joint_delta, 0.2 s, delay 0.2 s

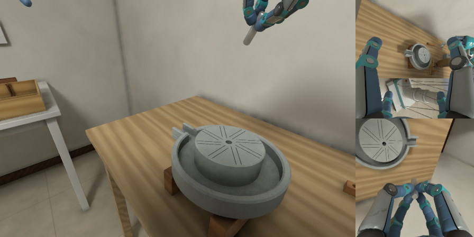R joints 73 11 -37 96 51 -97 50, 475 71 357, 39 41 -82, 78 33 54, 7, tips 0 -11 123, 11 0 123, 0 9 123, -10 0 123. L joints 13 82 23 86 -56 91 -43, 413 493 454, 44 -69 -58, 36 -45 82, 126, tips 0 73 123, 73 0 123, 0 -73 123, -73 0 123. Torso joints 522. Base. Head 28 28. Camera 157 43 344, 78 41 -47, 47 -88 0

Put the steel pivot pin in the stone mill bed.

R520446438357547467421493t500509495i487497493m502492496r509496495 Lt500500500i501500500m500500500r500500500 B500500500 E499500
